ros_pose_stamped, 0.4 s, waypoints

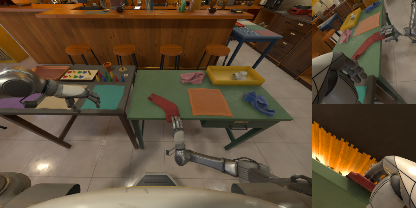R 503 -120 773, 98 12 -13, 13 2 99, 67, tips 12 11 134, 25 94 135, 7 94 135, -11 93 131. L 451 342 1003, 0 1 -100, -50 87 0, 71, tips 12 -8 134, 25 -94 136, 6 -95 135, -12 -95 131. Base. Head 0 50. Camera 130 1 1416, 64 0 -77, 0 -100 0
right_pose: {position: {x: 0.5035, y: -0.1202, z: 0.7730}, orientation: {x: 0.498, y: 0.565, z: 0.494, w: 0.435}}
right_gripper: {position: 0.0671}
right_thumb: {thumb_x: 0.0120, thumb_y: 0.0105, thumb_z: 0.1340}
right_index: {index_x: 0.0249, index_y: 0.0937, index_z: 0.1353}
right_middle: {middle_x: 0.0065, middle_y: 0.0939, middle_z: 0.1352}
right_ring: {ring_x: -0.0113, ring_y: 0.0933, ring_z: 0.1314}
left_pose: {position: {x: 0.4506, y: 0.3417, z: 1.0026}, orientation: {x: -0.259, y: 0.966, z: 0.002, w: 0.001}}
left_gripper: {position: 0.0707}
left_thumb: {thumb_x: 0.0115, thumb_y: -0.0076, thumb_z: 0.1341}
left_index: {index_x: 0.0252, index_y: -0.0944, index_z: 0.1355}
left_middle: {middle_x: 0.0064, middle_y: -0.0945, middle_z: 0.1351}
left_ring: {ring_x: -0.0115, ring_y: -0.0949, ring_z: 0.1312}
base: {forward: 0.0000, left: 0.0000, turn_left: 0.000}
head: {pan: -0.002, tilt: 0.871}

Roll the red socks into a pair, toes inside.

right_pose: {position: {x: 0.5039, y: -0.1208, z: 0.7768}, orientation: {x: 0.498, y: 0.560, z: 0.493, w: 0.442}}
right_gripper: {position: 0.0635}
right_thumb: {thumb_x: 0.0122, thumb_y: 0.0107, thumb_z: 0.1341}
right_index: {index_x: 0.0250, index_y: 0.0914, index_z: 0.1352}
right_middle: {middle_x: 0.0065, middle_y: 0.0927, middle_z: 0.1352}
right_ring: {ring_x: -0.0113, ring_y: 0.0908, ring_z: 0.1314}
left_pose: {position: {x: 0.4508, y: 0.3417, z: 1.0025}, orientation: {x: -0.259, y: 0.966, z: 0.002, w: 0.001}}
left_gripper: {position: 0.0708}
left_thumb: {thumb_x: 0.0113, thumb_y: -0.0077, thumb_z: 0.1341}
left_index: {index_x: 0.0250, index_y: -0.0945, index_z: 0.1351}
left_middle: {middle_x: 0.0064, middle_y: -0.0945, middle_z: 0.1355}
left_ring: {ring_x: -0.0115, ring_y: -0.0951, ring_z: 0.1312}
base: {forward: 0.0001, left: 0.0000, turn_left: 0.000}
